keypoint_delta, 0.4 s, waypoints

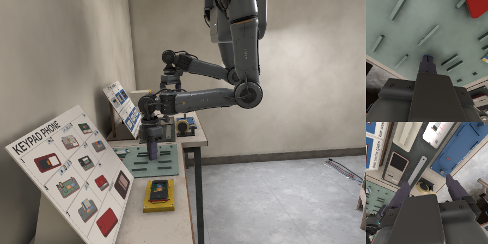R -72 238 1512, 0 100 0, 68 0 73, 94. L -139 395 1080, 0 100 0, -62 0 78, 2. Base. Camera 1213, -1 24 97, 100 5 0

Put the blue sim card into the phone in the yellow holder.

R501500500 L530502495492500498508500502 B500500500
